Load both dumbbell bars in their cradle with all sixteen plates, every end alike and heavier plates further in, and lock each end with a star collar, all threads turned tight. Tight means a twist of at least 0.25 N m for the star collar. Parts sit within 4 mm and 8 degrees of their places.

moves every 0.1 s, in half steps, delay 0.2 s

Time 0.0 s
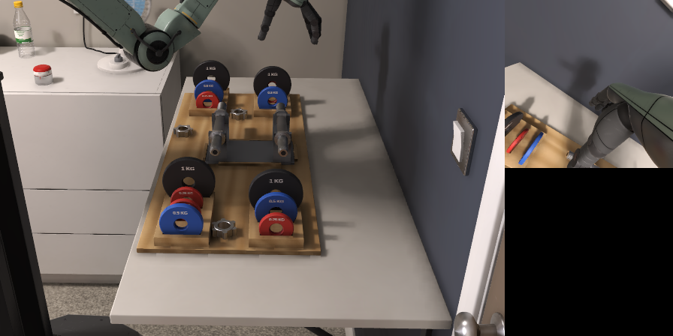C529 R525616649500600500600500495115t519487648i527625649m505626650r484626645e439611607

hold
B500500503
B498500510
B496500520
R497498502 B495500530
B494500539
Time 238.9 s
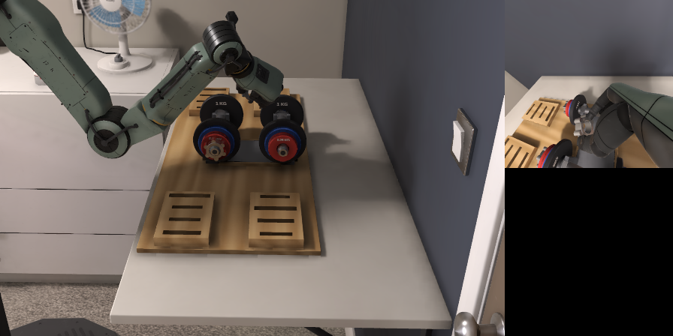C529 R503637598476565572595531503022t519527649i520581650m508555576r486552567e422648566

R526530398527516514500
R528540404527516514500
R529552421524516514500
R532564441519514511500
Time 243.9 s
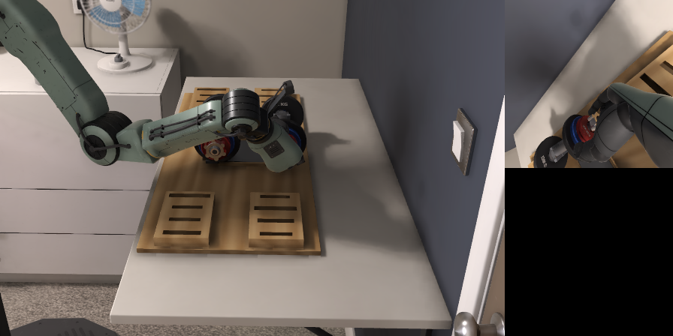C529 R521653568508526596552581473042t520513649i520598650m508552589r486549580e423645553

R477528503
R467524503
R458512502
R457496501
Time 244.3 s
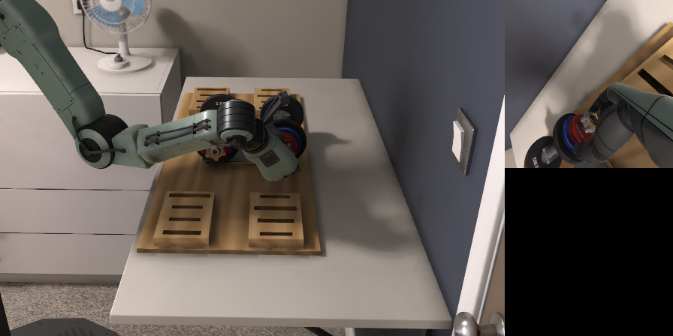C529 R518659568508526596552581474043t520513649i520600650m508552589r486549580e420647554

R461482503
R470470504i500496500
R484460502i501494500
R498454501
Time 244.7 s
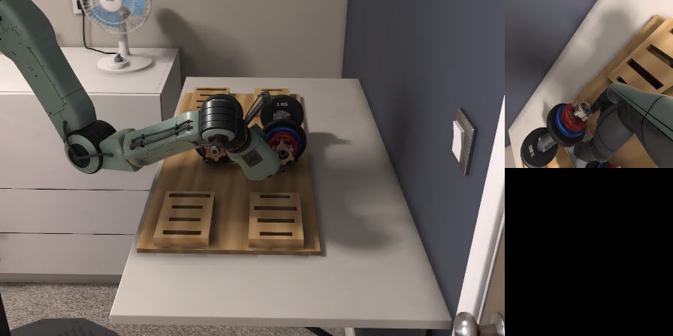C529 R510658569509526596551582473045t520513649i519603650m508552589r486549580e413652555

R516454500i502493500
R531464501
R542480502i502499501
R545492502i502501501
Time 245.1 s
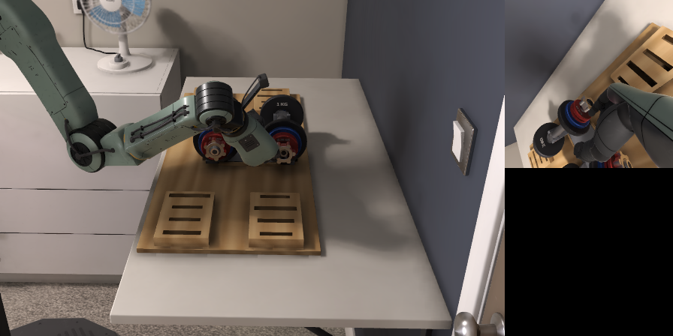C529 R508649569508526596551582473042t519513649i518596649m508552589r486549580e415650554

R542506502i501504501
R535522503i501506500
R525534503i500506500
R514538502i499507500
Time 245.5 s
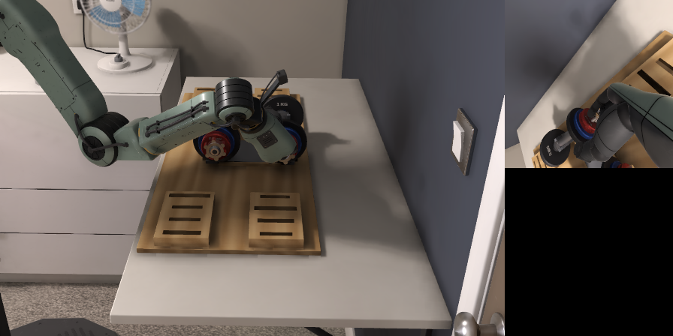C529 R517647569508526596552582474040t520514649i521593650m508552589r486549580e422646553

R506526501i498507500
Ri498505500
Ri498504499
hold
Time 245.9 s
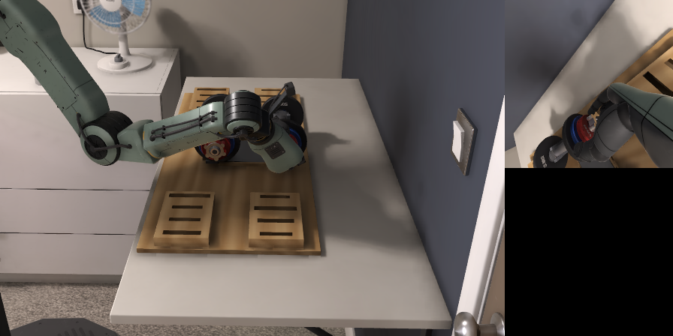C529 R522654570508526596552581474043t520514649i520599650m508552589r486549580e423645553

R497504500
R490516500i499501500
R483528501i499500500
R471528502
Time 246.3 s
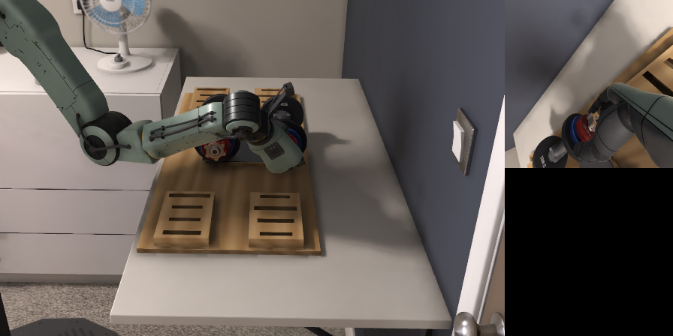C529 R521654570508526596552581474044t520514649i520601650m508552589r486549580e422646554

R463518501i499499500
R458504502i500498500
R458490502i500497500
R466476502i500496500
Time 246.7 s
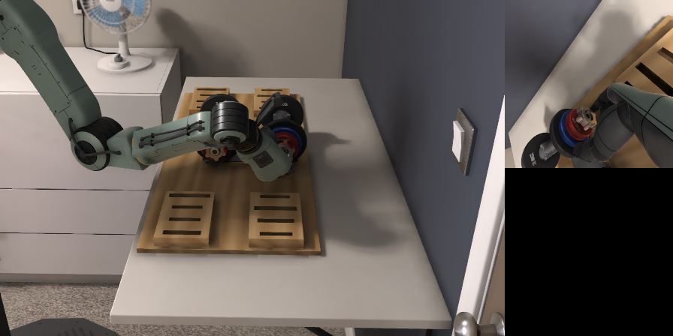C529 R514659570508526596552581473045t520513649i519602650m508552589r486549580e417650555

R476464501i500495500
R491458502i501494501
R507456502i502493501
R524460501
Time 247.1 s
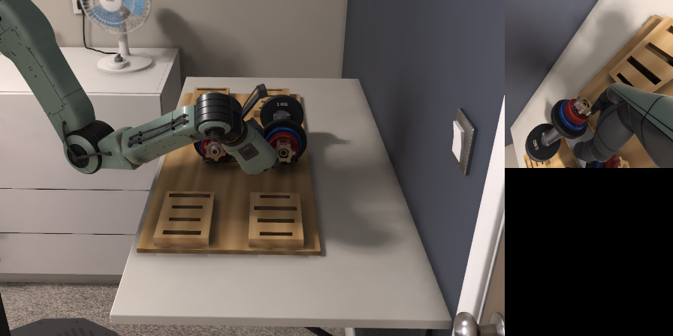C529 R507654570509526596551582473044t520513649i518602649m508552589r486549580e412652556

R538470503i502498500
R544486504
R545500502i501503500
R540514502i501505500
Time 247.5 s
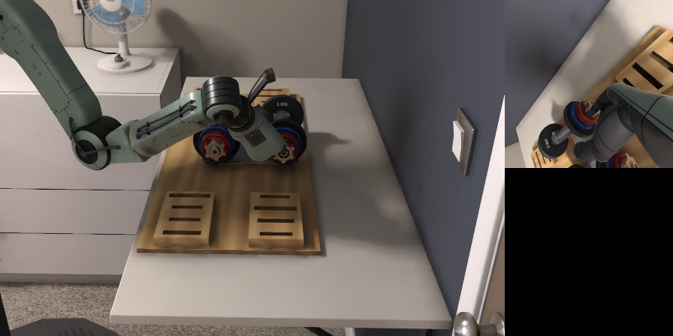C529 R513647571508526596551582474040t520513649i519594650m508552589r486549580e418649554

R531528501i500507500
R518538501i500507500
R504544502i499508500
R487542503i498506500
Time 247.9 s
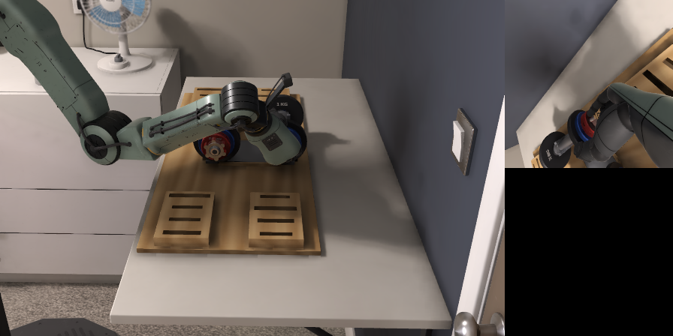C529 R520649571508526596552582474040t520514649i521593650m508552589r486549580e423645554

R474534503
R464522503
R458512502
R458496502i499498499
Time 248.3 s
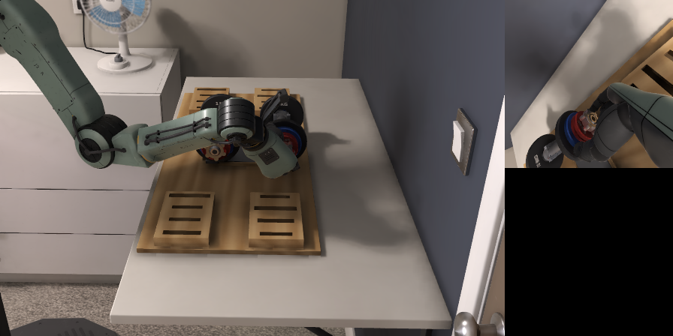C529 R518659571508526596552581474044t520514649i520602650m508552589r486549580e419648555

R461482503
R471468502i499495500
R484460502i500494500
R503458500i501493501
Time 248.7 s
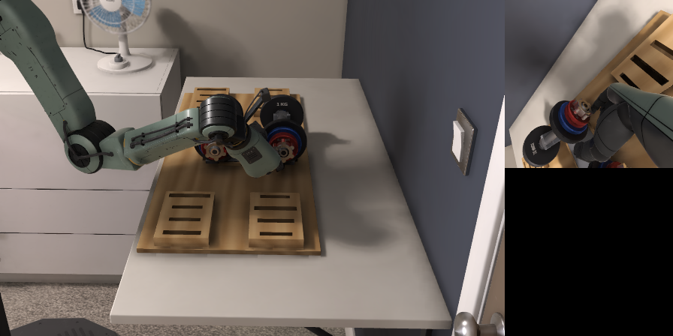C529 R509657572509526596551582473045t520514649i518604649m508552589r486549580e412652557

R520460502
R535470503i502498500
R542486502
R538498503i501503500
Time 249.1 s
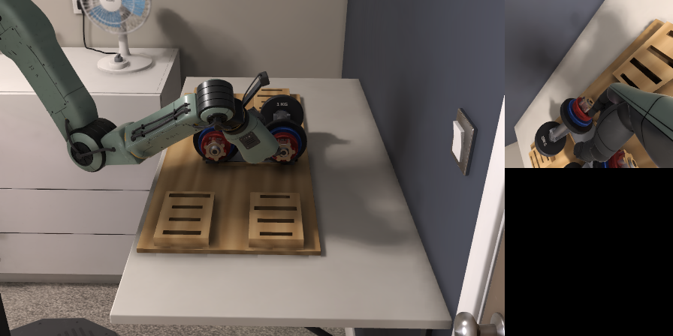C529 R509648572508526596551582473041t520513649i518595650m508552589r486549580e415651556

R531506504i501507501
R525512503i500509501
R520516502i500512501
R515518503i499514501
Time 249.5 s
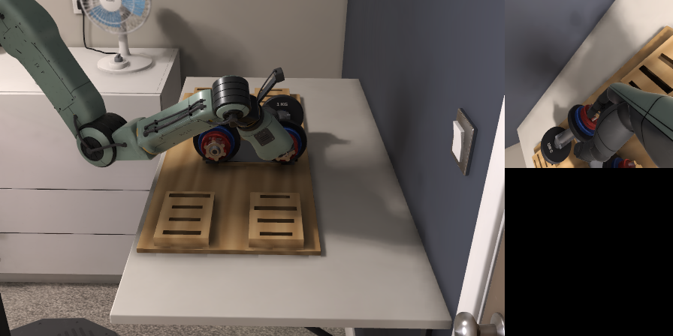C529 R517647572508526596552581474038t520514649i521590649m508552589r486549580e421647555

R510516503i498513500
R504512502i497514500
Ri497513499
Ri496510499
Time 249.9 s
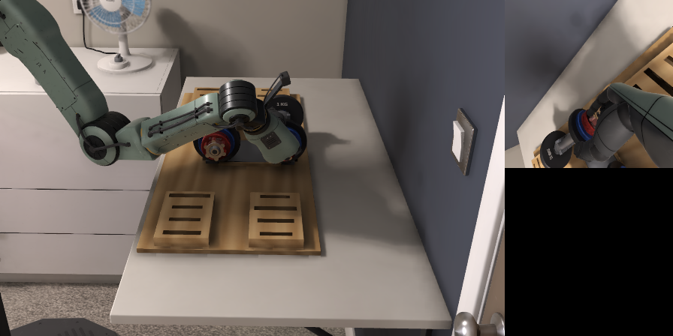C529 R520649572508526596552581474041t520514649i522596651m508552589r486549580e422646555

R497506500i496506499
Ri496504499
R499512498
R502518499i496503499
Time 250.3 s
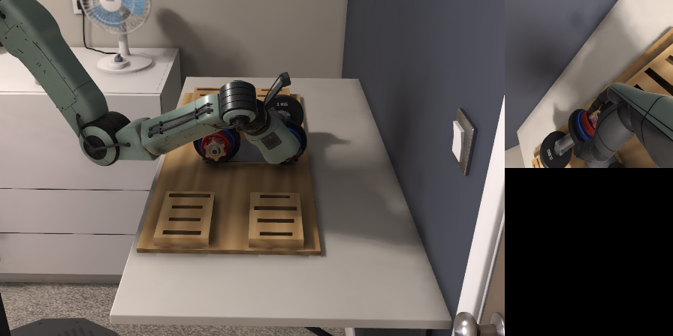C529 R520650573508526596553581474045t520513649i521602650m508552589r486549580e422646555

R500520500i496502499
R497520500
R496522501
R494522502i495505499
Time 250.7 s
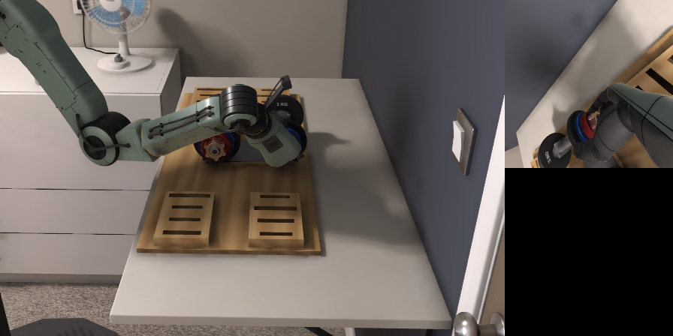C529 R521651572509526596553581474043t520513649i521599650m508552589r486549580e422646555

R491522502i495507499
R490524503
R487526503i494510500
R485526504i493512500
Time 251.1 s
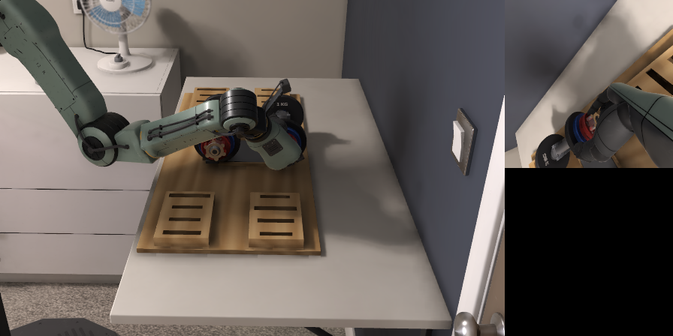C529 R521653572509526596554580474041t520513649i521595649m508552589r486549580e421647555

Ri492514500
Ri491516499
Ri491517499
Ri490518498
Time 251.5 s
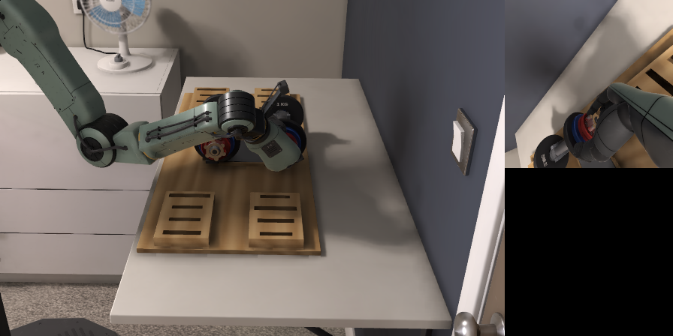C529 R521654572510526596555579473040t520514649i522593650m508552589r486549580e420648555

R487522506t500501500i490517498
R494514505t500498500i489521497
R502504503t500494500i488526496
R507496502t500491500i489531495
R508490501t500490500i491530493
R513486494i498507498
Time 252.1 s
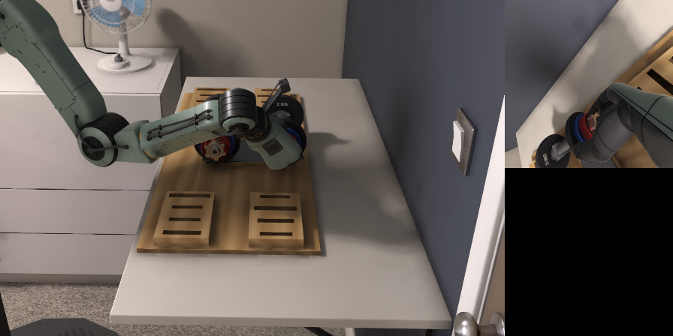C529 R521653572509526596554580474046t519512649i518601650m508552589r486549580e421647555

R513492487i503488503
R513492474i504483505
R510488461i504488503
R499484447
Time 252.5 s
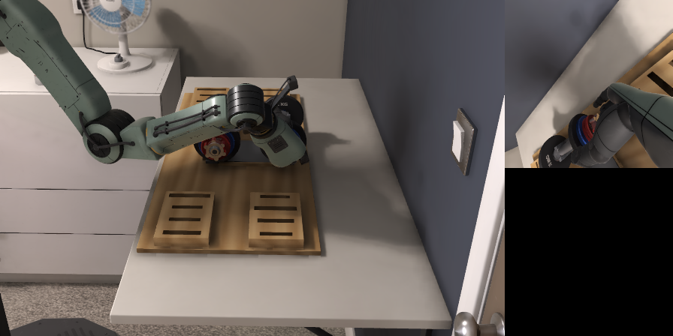C529 R523651571508526596552581474066t519502649i515623647m508552589r486549580e425644554

R485480436i501498500
R475480436
R474482444
R480488462
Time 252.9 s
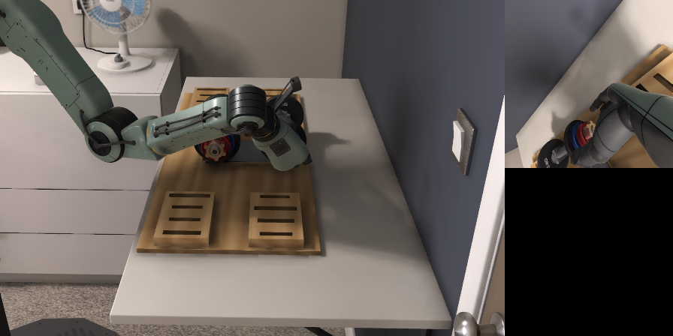C529 R524648562508526596552582474061t519502649i519611650m508552589r486549580e427641548

R488492479
R495496491
hold
hold
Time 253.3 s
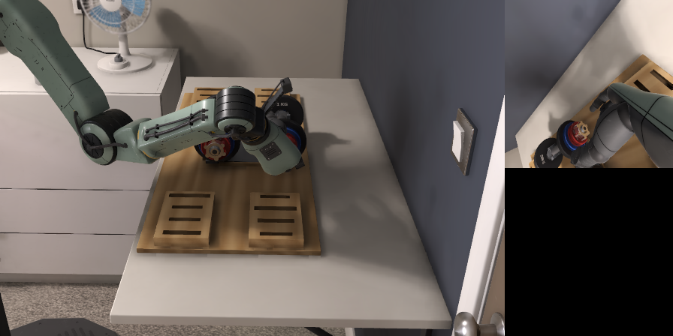C529 R519644551508526596552581474060t519502649i519611650m508552589r486549580e426640543

hold
hold
hold
hold
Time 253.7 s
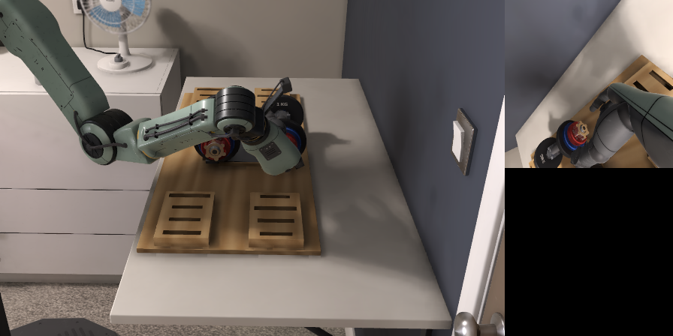C529 R519644550508526596552582474060t519502649i519611650m508552589r486549580e426639543

hold
hold
hold
hold
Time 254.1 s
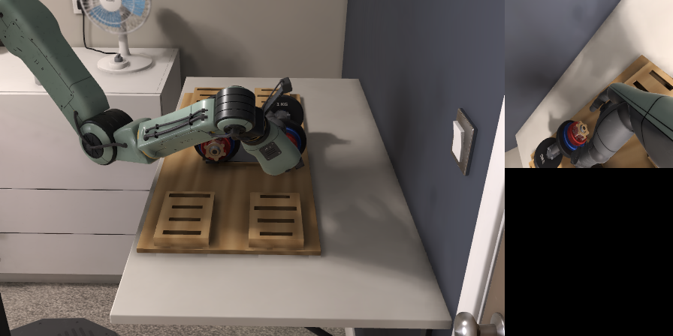C529 R519644550508526596552582474060t519502649i519611650m508552589r486549580e426639543

done
